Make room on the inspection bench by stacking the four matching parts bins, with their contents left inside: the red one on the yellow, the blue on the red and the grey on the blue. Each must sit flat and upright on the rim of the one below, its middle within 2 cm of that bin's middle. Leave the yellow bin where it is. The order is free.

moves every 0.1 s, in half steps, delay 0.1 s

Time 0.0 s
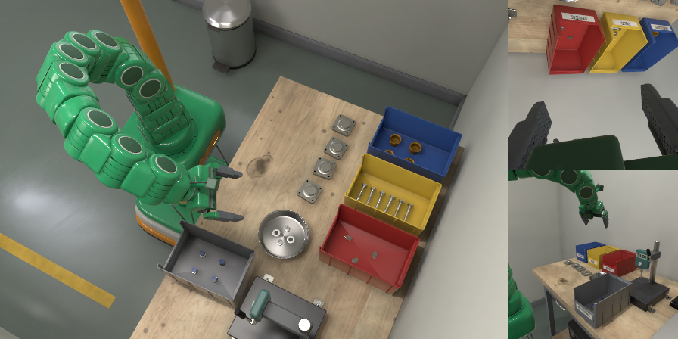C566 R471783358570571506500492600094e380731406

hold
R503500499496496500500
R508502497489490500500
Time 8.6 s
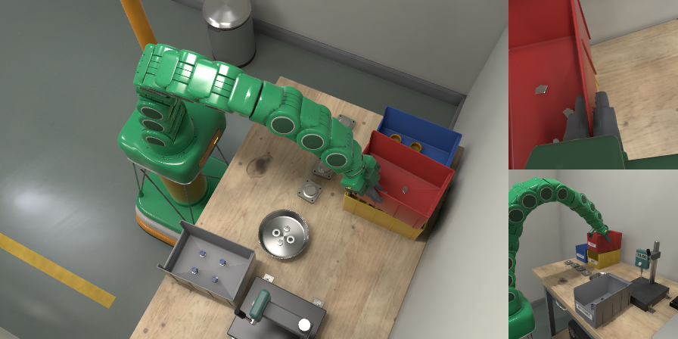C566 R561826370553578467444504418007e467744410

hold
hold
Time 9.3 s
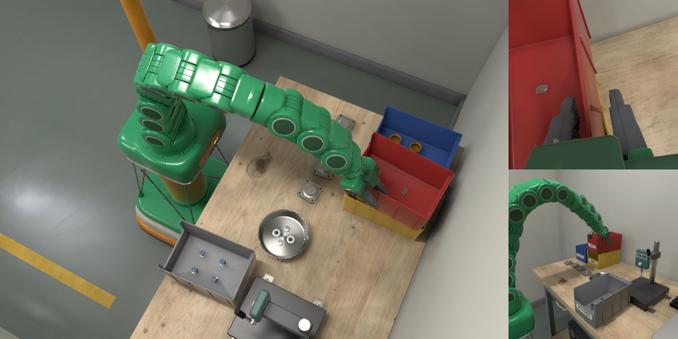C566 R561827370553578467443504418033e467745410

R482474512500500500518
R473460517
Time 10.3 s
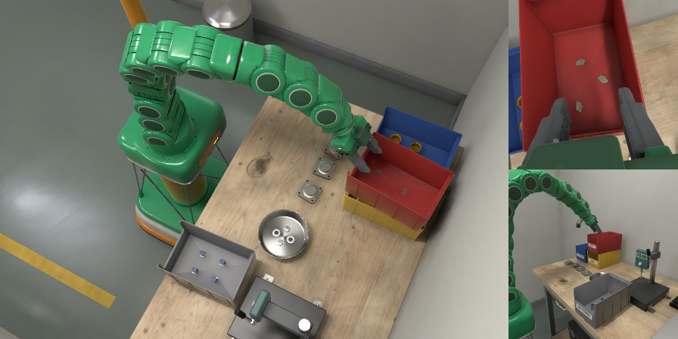C566 R558807394554577467445504416051e460732430

R551492594498496499500
R550500591498496499500
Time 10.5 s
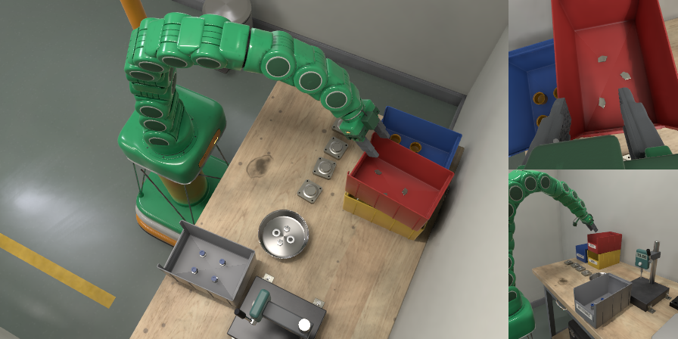C566 R564806405555577468446503416051e465732438

R549510588498494499500
R547526588498494499500
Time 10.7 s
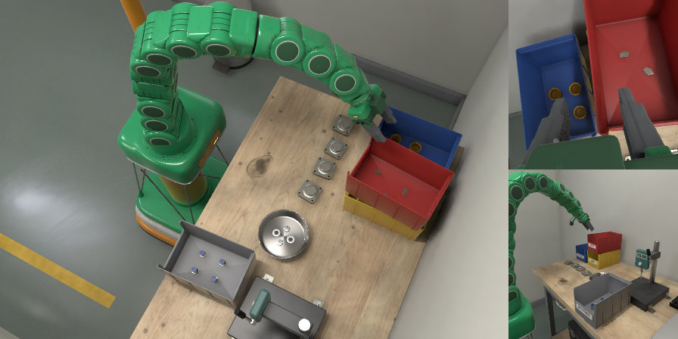C566 R570806414555577468448502415051e470733445

R545542582498496499500
R542556575498496499500
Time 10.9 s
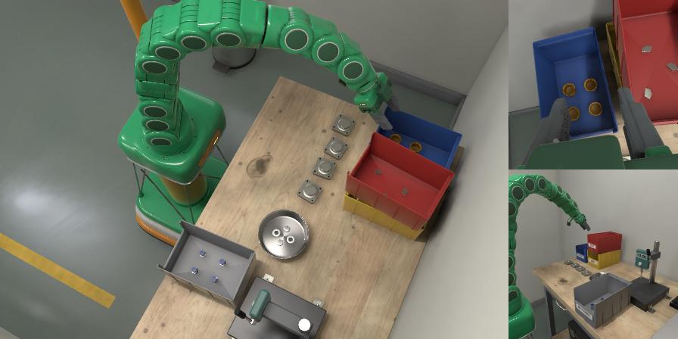C566 R575810424556576468449501414051e476735453

R538564569
R535570565501496498500
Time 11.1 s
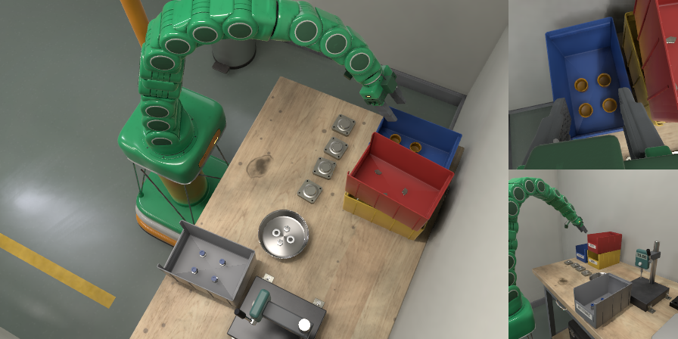C566 R579816432556576468450500413051e481739460

R531572559500496500500
R524564550500496500500
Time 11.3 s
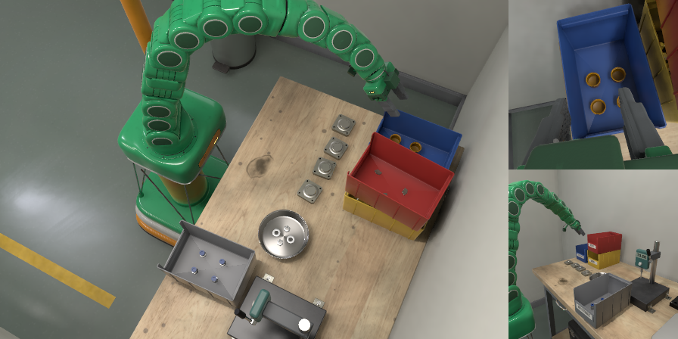C566 R584827441556576468451500413051e486744466

R521552537
R518540523
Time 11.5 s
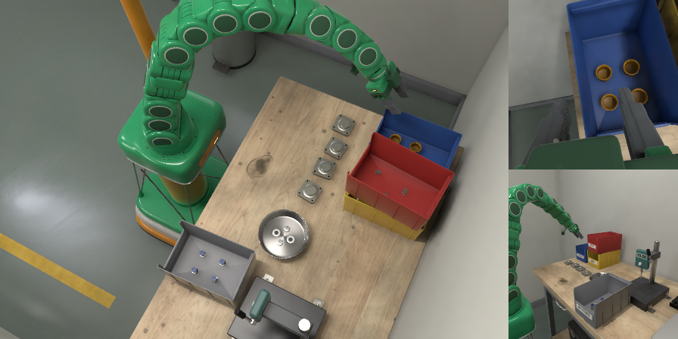C566 R586832445557576469452500412051e489748470

R513530510
R507516503500498500500
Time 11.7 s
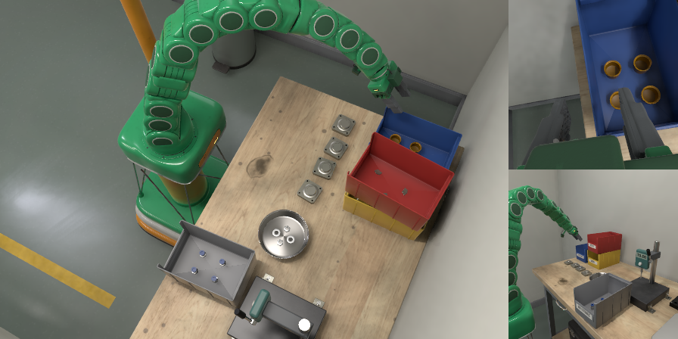C566 R588836447557576469452500412051e492750471

hold
hold
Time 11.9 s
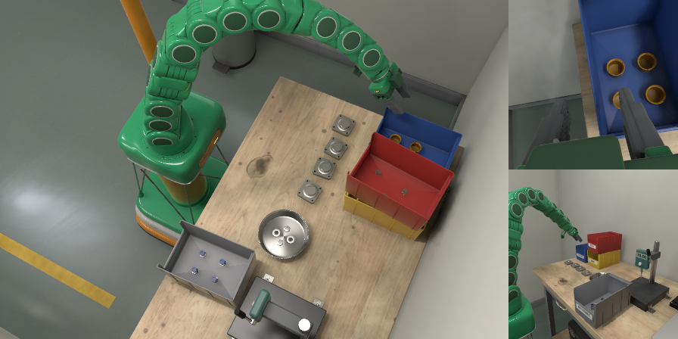C566 R588837447557576469453500412051e492751471

hold
R506510496
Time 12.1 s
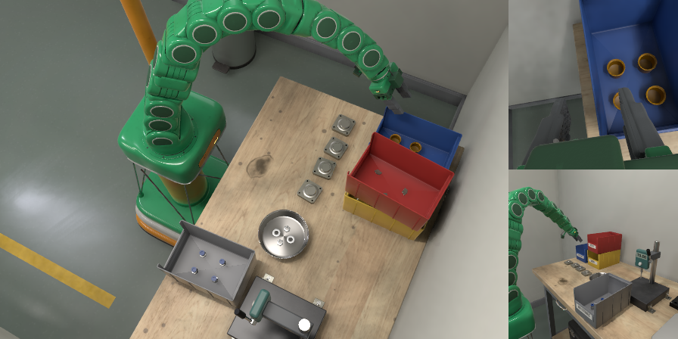C566 R588837447557576469453500412051e492751471

R514522493
R521534487500498500500
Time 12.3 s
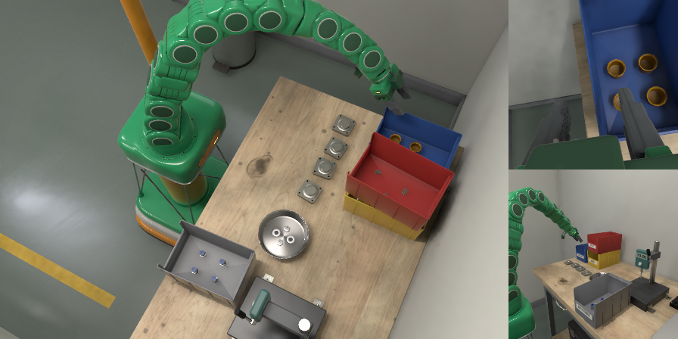C566 R590840446557576469453500412051e494752471

R527542483
R530546485
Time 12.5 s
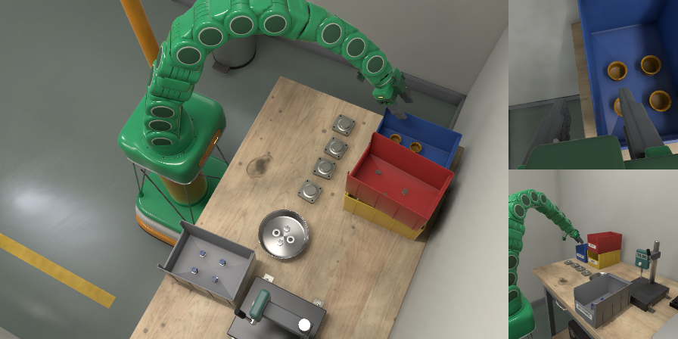C566 R593845444557576470453500412051e498756469

R530550485
R529550484
